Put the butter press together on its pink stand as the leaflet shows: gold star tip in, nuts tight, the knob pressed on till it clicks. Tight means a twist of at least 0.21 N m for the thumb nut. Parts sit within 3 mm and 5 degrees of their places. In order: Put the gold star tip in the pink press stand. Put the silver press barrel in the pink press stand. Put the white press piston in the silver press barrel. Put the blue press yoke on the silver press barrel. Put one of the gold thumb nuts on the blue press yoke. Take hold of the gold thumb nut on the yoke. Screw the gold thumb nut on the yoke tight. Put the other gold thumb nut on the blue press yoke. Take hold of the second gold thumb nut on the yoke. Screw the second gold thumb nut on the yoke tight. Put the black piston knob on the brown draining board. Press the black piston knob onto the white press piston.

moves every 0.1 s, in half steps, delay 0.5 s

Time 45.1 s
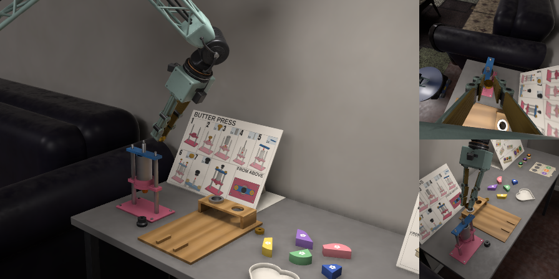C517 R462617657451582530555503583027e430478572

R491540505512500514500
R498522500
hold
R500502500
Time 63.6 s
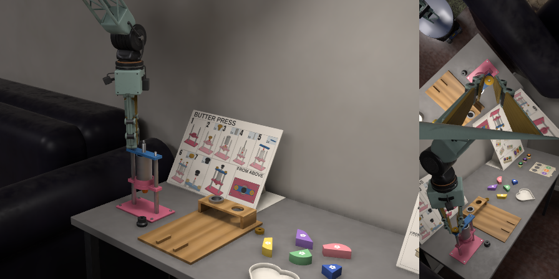C517 R439630672501600499507501600028e392469596

R498498500500582502500
R498498500500584500500
R498498500500584500500
R498498500500584500500
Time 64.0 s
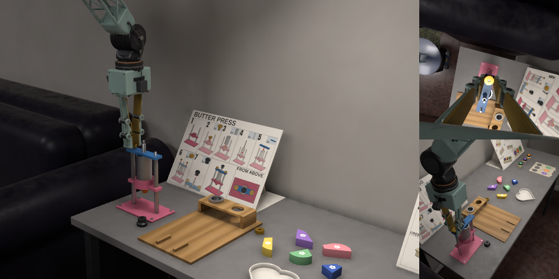C517 R439630672501600500568500573028e392469595

R500498500502584500500
R500498500502582500500
R500498500500556500500
hold
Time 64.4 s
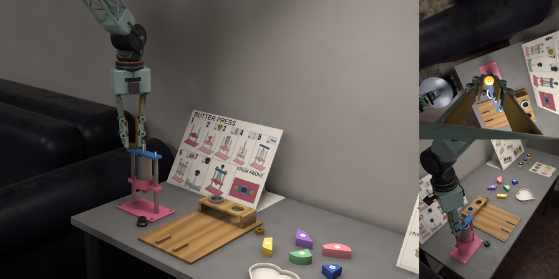C517 R439630672500600499598500522028e392469596

R498498500500504500500
hold
hold
R500498500498500502510
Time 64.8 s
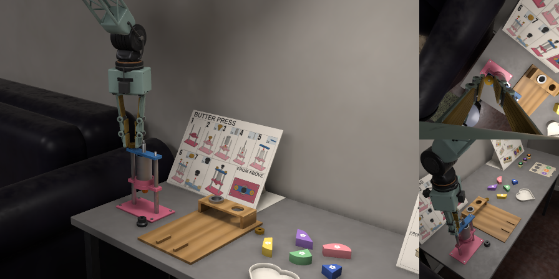C517 R439630672500600500595500468028e392469595

R500498500498500502508
hold
hold
hold
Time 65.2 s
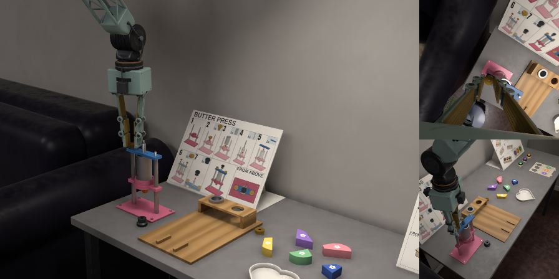C517 R439630672501600500594499467028e392469595

hold
R500502500500498500500
R500502500500472500500
R500502500500440500500
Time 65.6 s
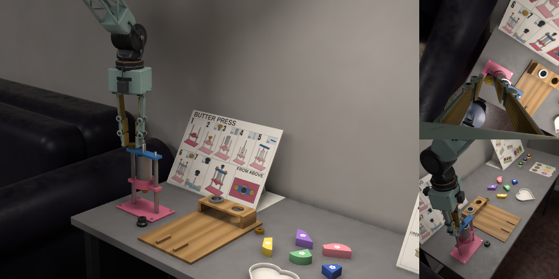C517 R439630672500600500594500467037e392469595

R500500500500420500500
R500500500500416500500
R500500500500416500500
R500498500500416500500
R500498500500418500500
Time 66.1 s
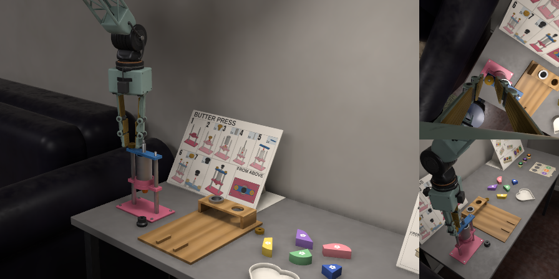C517 R439630672500600500596500473036e392469595

R500500500500418500500
R500502500500416500500
R500500500500416500500
R500500500500416500500
